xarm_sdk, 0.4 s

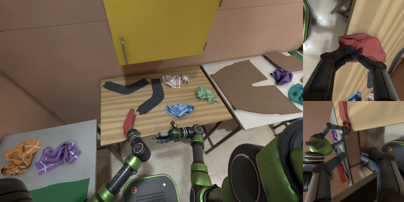R 367 -86 843, 5 88 -47, -2 -47 -88, 34, tips 0 -26 145, 12 25 147, -12 25 146. L 428 66 810, 43 15 -89, 84 29 46, 0, tips 0 4 140, 12 -6 143, -12 -6 143. Base. Head -9 54. Camera 103 -11 1622, 57 -9 -81, -15 -99 0
right.set_servo_cartesian([367.5, -86.5, 843.2, -118.0, -0.1, -2.9])
right.set_gripper_position(229)
right.move_thumb(0.0, -26.0, 145.4)
right.move_index(11.5, 25.1, 146.7)
right.move_middle(-11.5, 25.2, 146.4)
left.set_servo_cartesian([428.4, 65.8, 810.4, 152.5, -0.2, 109.1])
left.set_gripper_position(0)
left.move_thumb(0.0, 3.9, 140.4)
left.move_index(11.5, -6.3, 143.3)
left.move_middle(-11.5, -6.5, 143.1)
base.move(0.0, 0.0, 0.0)
head.move(-8.7, 54.5)

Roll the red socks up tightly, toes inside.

right.set_servo_cartesian([367.5, -86.7, 843.2, -118.0, -0.1, -2.9])
right.set_gripper_position(230)
right.move_thumb(0.0, -26.0, 145.3)
right.move_index(11.5, 25.0, 146.7)
right.move_middle(-11.5, 25.5, 146.3)
left.set_servo_cartesian([430.6, 66.8, 807.0, 169.8, -0.4, 109.1])
left.move_thumb(0.0, -17.0, 126.8)
left.move_index(11.5, 11.1, 134.2)
left.move_middle(-11.5, 11.2, 134.1)
head.move(-8.7, 54.4)
